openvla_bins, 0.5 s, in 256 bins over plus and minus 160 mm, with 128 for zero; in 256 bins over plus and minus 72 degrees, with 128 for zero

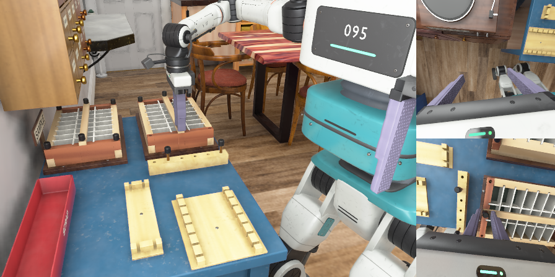R -84 -43 991, 0 88 47, -27 -45 85, 30. L 246 81 348, 0 88 47, -49 -41 77, 128. Base. Camera 1263, 0 -88 -47

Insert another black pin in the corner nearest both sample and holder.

126 112 110 128 133 131 61 128 128 128 128 128 128 255 128 128 128
